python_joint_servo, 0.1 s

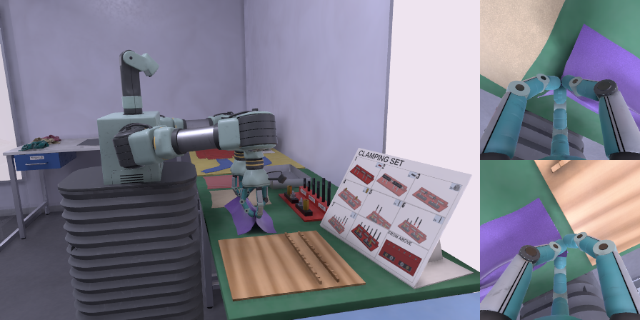R joints 101 34 -107 122 -120 99 26, 412 -157 74, 1 -12 -99, -87 -49 5, 7, tips 0 2 144, 11 7 145, -16 9 145. L joints 90 22 -94 117 126 -115 -77, 405 78 70, 2 12 -99, 87 -50 -5, 2, tips 0 11 145, 7 -4 144, -7 -4 144. Torso joints 302. Base. Camera 174 -1238 486, 16 97 -20, 98 -17 -3
right.servo_j([1.764, 0.585, -1.876, 2.123, -2.095, 1.734, 0.461])
right.gripper.move(0.007)
right.move_thumb(0.000, 0.002, 0.144)
right.move_index(0.011, 0.007, 0.145)
right.move_middle(-0.016, 0.009, 0.145)
left.servo_j([1.568, 0.392, -1.635, 2.046, 2.192, -2.006, -1.345])
left.gripper.move(0.002)
left.move_thumb(0.000, 0.011, 0.145)
left.move_index(0.007, -0.004, 0.144)
left.move_middle(-0.007, -0.004, 0.144)
torso.move(0.302)
base.move(0.000, 0.000, 0.000)

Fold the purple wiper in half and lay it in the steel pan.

right.servo_j([1.796, 0.594, -1.861, 2.150, -2.100, 1.748, 0.479])
right.gripper.move(0.000)
right.move_thumb(0.000, 0.005, 0.143)
right.move_index(0.007, 0.004, 0.143)
right.move_middle(-0.013, 0.008, 0.143)
left.servo_j([1.609, 0.394, -1.633, 2.067, 2.209, -2.009, -1.326])
left.gripper.move(0.000)
left.move_thumb(0.000, 0.001, 0.139)
left.move_index(-0.005, 0.002, 0.136)
left.move_middle(0.006, 0.003, 0.136)
